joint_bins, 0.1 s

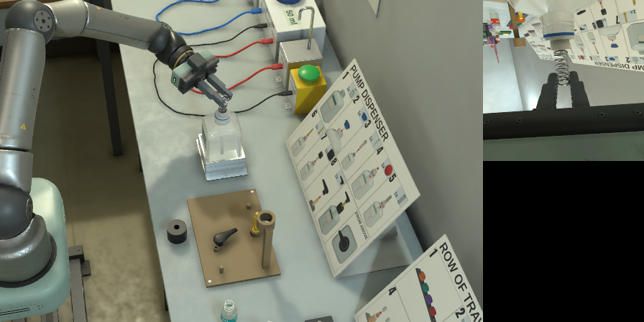R joints -76 54 -41 88 -46 72 124, 539 266 215, 55 -81 -22, 82 57 0, 17. Torso joints 505. Base. Camera 261 -1044 1529, 16 64 -75, 98 -21 3

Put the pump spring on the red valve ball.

128 128 128 128 128 128 128 0 128 128 128 128
